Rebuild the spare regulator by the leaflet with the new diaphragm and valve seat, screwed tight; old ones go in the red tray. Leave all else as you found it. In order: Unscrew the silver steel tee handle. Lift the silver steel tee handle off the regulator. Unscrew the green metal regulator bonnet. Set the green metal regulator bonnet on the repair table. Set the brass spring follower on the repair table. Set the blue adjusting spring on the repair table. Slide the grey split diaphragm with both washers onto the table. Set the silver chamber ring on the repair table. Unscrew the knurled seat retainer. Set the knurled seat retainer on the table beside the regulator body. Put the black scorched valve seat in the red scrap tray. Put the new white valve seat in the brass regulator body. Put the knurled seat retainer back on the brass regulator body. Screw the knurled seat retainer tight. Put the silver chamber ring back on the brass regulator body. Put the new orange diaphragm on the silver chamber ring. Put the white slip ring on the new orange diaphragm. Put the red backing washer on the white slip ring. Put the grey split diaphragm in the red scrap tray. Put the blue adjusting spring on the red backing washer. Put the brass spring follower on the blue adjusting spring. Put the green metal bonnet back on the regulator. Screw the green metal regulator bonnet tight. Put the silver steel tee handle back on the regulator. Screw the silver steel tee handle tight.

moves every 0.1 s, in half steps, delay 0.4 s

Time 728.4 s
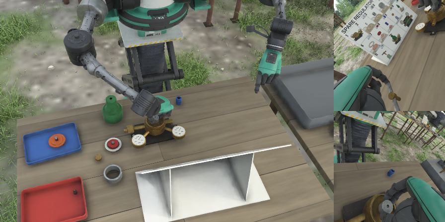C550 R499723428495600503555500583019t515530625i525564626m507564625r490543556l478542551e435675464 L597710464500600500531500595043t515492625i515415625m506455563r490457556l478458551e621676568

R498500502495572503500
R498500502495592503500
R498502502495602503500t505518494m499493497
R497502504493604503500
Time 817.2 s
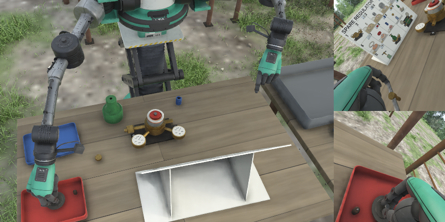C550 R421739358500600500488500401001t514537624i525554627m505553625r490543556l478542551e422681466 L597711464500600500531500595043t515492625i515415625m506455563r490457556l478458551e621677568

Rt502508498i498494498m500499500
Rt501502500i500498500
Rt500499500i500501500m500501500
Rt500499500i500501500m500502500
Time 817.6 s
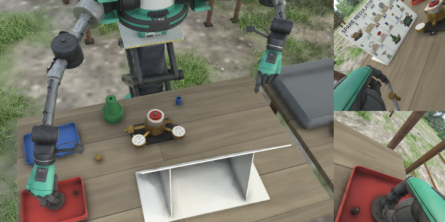C550 R421739358500600500488500401001t514537625i525554626m505553625r490543556l478542551e422681466 L597710464500600500531500595043t515492625i515415625m506455563r490457556l478458551e621677568

Rt500498499i499503499
Rt500498500i501507501m500503500
Rt501496499i500508498m500506500r500499502l500499501
Rt501498500i499506498r500498506l501497503
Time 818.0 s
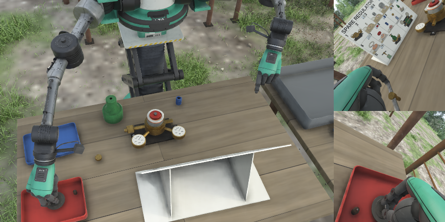C550 R420739358500600500488500401004t514535625i525555627m505554625r490543556l478542551e422681466 L597710464500600500531500595043t515492625i515415625m506455563r490457556l478458551e621677568

Rt501500500i499501499r500499505l500499504
Rm501501500r500499503l500499503
Rr500500502l500501504
Rt500501500r500500502
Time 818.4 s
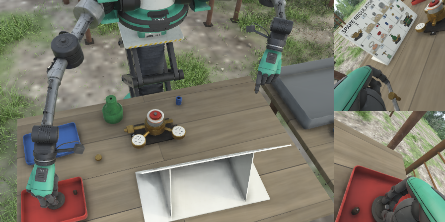C550 R421739358500600500488500401012t514532624i525561626m505559625r490542557l478541551e422681466 L597710464500600500531500595043t515492625i515415625m506455563r490457556l478458551e621677568

Ri500499500r500500502
Rr500500502l500500501
Rr500500502
R500494500t500496500i500503500m500504501r500500502l500499501
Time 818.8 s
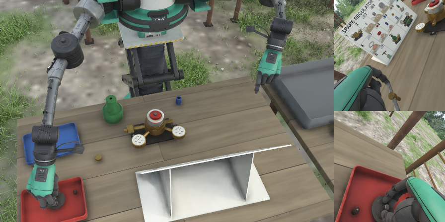C550 R421739358500600500488500401013t515533625i524561626m506560625r490541562l478540556e422681466 L597710464500600500531500595043t515492625i515415625m506455563r490457556l478458551e621677568

R500476500t500491500i500509500m500509501r500500502l501499502
R500450502t500490500i500510500m500510500l501500501
R498420502l501500501
R503400507
R517390519
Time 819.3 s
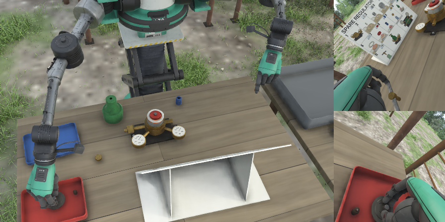C550 R421737358500600500488500401020t515529625i524564626m506565626r490541565l478539559e422680466 L597711464500600500531500595043t515492625i515415625m506455563r490457556l478458551e621677568

R533404535500498500500
R552442558500494500500e433476531
R570476577502490498500e432488537
R578496588502488498500e440496536
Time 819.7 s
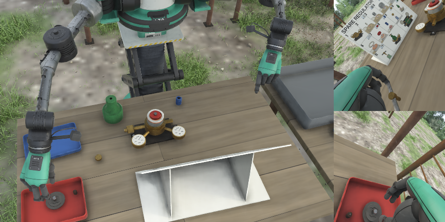C550 R422717360500600500488500401033t515523625i524571626m506571625r490541566l479539560e415673468 L597711464500600500531500595043t515492625i515415625m506455563r490457556l478458551e621677568

R584500591502488498500
R585500593502490498500
R585502593502490498500
R586502591502490500500
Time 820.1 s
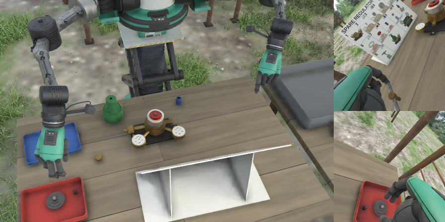C550 R436709374499600499494499400033t515523625i524571626m506571625r490541566l479539560e401669476 L597711464500600500531500595043t515492625i515415625m506455563r490457556l478458551e621677568

R586502591502490500500
R586502591502488498500e500496500
R585502593504488499500e505492497
R587502594504490499500e516494488
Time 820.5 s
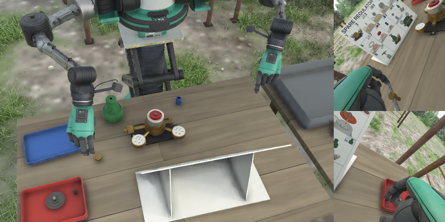C550 R454709394499600499501499400033t515523625i524571626m506571625r490541566l479539560e395670480 L597710464500600500531500595043t515492625i515415625m506455563r490457556l478458551e621677568

R588500592502490498500e523492483
R586502591502490500500
R586502591502490500500
R586500591502490500500
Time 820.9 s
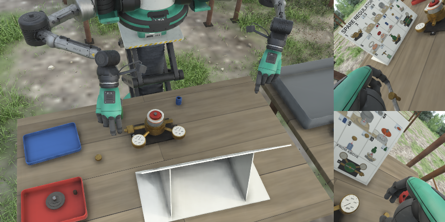C550 R472709413500600499509499400033t515523625i524571626m506571625r490541566l479539560e395669480 L597710464500600500531500595043t515492625i515415625m506455563r490457556l478458551e621677568

R584500591502490500500
R584500591502490500500e559488466
R584500591500488498500
R584498591500488498500
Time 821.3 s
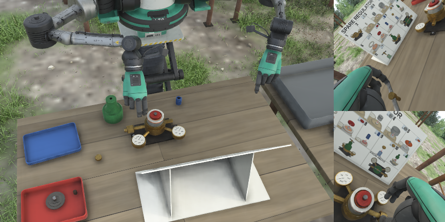C550 R491709433500600500516500401033t515523625i524571626m506571625r490541566l479539560e403668474 L597711464500600500531500595043t515492625i515415625m506455563r490457556l478458551e621677568

R582502589502490500500
R575518582502492500500e590498477
R563538568500494500500
R537570540500496500500
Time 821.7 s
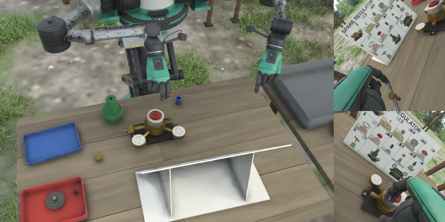C550 R509709453500600499524499403033t515523625i524571626m506571625r490541566l479539560e418667467 L597710464500600500531500595043t515492625i515415625m506455563r490457556l478458551e621677568

R512592514
R498582502
R496556499e498520500
R498526500
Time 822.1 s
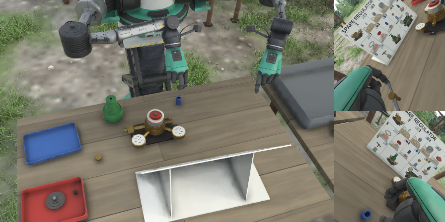C550 R523718467499600499528500404033t515523625i524571626m506571625r490541566l479539560e434669463 L597711464500600500531500595043t515492625i515415625m506455563r490457556l478458551e621677568

hold
R500498500
hold
hold
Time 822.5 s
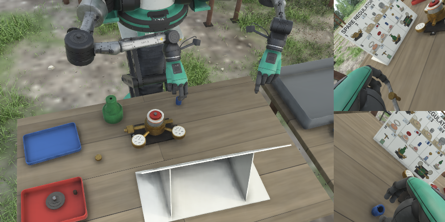C550 R522731467500600500528500404033t515523625i524571626m506571625r490541566l479539560e435675463 L597711464500600500531500595043t515492625i515415625m506455563r490457556l478458551e621677568

R500500500
R500508500
R500522500
R500532500
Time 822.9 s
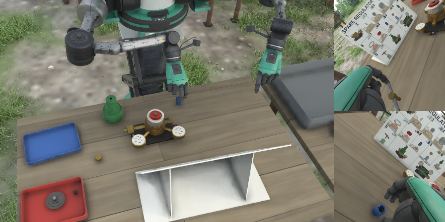C550 R522731467500600500528500404033t515523625i524571626m506571625r490541566l479539560e435675463 L597710464500600500531500595043t515492625i515415625m506455563r490457556l478458551e621677568

R498536502
R498528502
R500514500
R500504500
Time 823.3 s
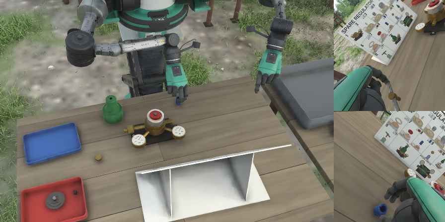C550 R522735466500600500528500404033t515523625i524571626m506571625r490541566l479539560e435677463 L597710464500600500531500595043t515492625i515415625m506455563r490457556l478458551e621677568

hold
hold
Rt500506500i500493500m500495500
hold
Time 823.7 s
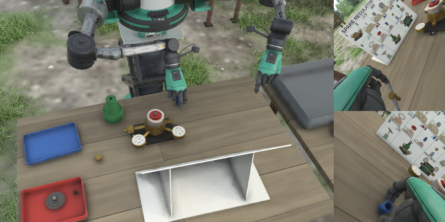C550 R522739466500600500528500404033t515523625i524571626m506571625r490541566l479539560e435679463 L597710464500600500531500595043t515492625i515415625m506455563r490457556l478458551e621677568

Rt500506500i500493500m500495500
Rt500505500i500493500m500495500
Rt500505500i500493500m500495500
Rt500500499i499498499m500495500
Rm500495500
Rt501507498i499494498m500499499
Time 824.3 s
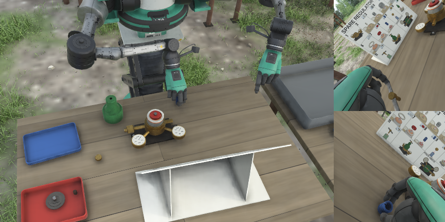C550 R522739466500600500528500404021t515529625i524564626m506566625r490541566l479539560e435679463 L597710464500600500531500595043t515492625i515415625m506455563r490457556l478458551e621677568

Rt501513498i499492499m500499499r500500498l500500498
Rt501513498r500500497
Rm500497499l500500497
Ri499492497r500500497
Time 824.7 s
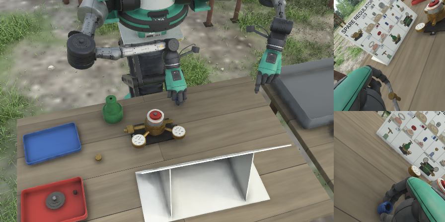C550 R522739466500600500528500404019t514527624i524562626m506561626r490541566l479539560e435679463 L597711464500600500531500595043t515492625i515415625m506455563r490457556l478458551e621677568

Rt503511497m499496498r500500497l501500498
Rl501501498
Rr500500497l500501498
R500488500t503512497i498492498l500500498
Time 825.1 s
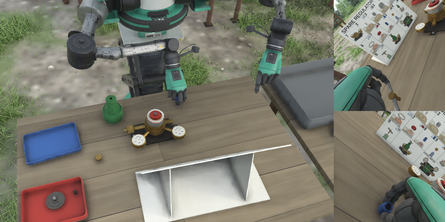C550 R522739466500600500528500404017t513530625i524561627m507562625r490541563l479540557e435679463 L597710464500600500531500595043t515492625i515415625m506455563r490457556l478458551e621677568

R500470500r499500497l500500498
R500442500l500501498e492470497
R500412500i498491497r500501498l500501498e496454499
R495392493t503513497m500496499e490448501
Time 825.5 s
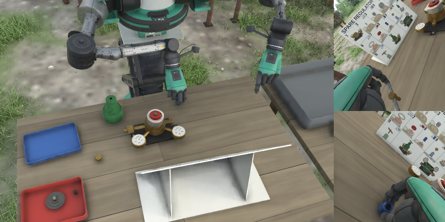C550 R522739466500600500528500404016t514530625i525560626m506561625r491541560l479540554e435679463 L597710464500600500531500595043t515492625i515415625m506455563r490457556l478458551e621677568

R488384482t503514496i497490497r500501499l500501499e479448503
R474402460r499501499e460460508
R456432429m500496498e437476515
R441466407r500502499e424496519
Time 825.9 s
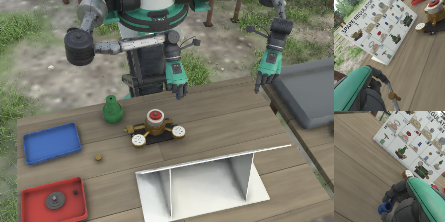C550 R522724466500600500528500404016t514530625i525560626m506561625r490541557l478541552e433670463 L597710464500600500531500595043t515492625i515415625m506455563r490457556l478458551e621677568

R436488398e422506523
R436496396
R440498400
R451508422
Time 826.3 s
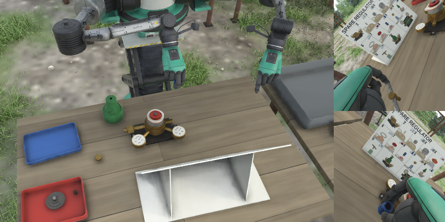C550 R515706455500600500528500404016t514530625i524561627m506561625r490542556l478542551e421665466 L597710464500600500531500595043t515492625i515415625m506455563r490457556l478458551e621677568

R469518451
R485518478
R495508493
hold
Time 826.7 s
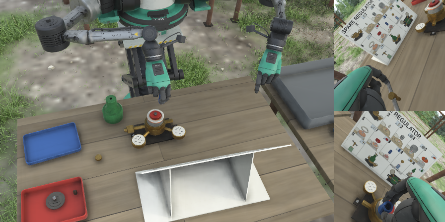C550 R502706433500600500528500404016t514530625i524561627m506561625r490543556l478542551e410667471 L597711464500600500531500595043t515492625i515415625m506455563r490457556l478458551e621677568

hold
hold
R500500500500500498500
R498504498506500489500
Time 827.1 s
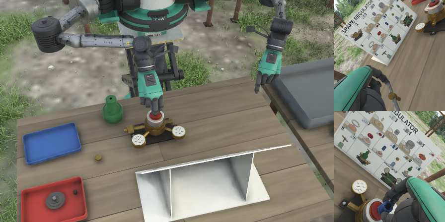C550 R499709429500600500528500404016t514530625i524561627m506561625r490543556l478542551e408668471 L597711464500600500531500595043t515492625i515415625m506455563r490457556l478458551e621677568

R497506495511500479500
R496508497509500483500
R498508500
R500508500
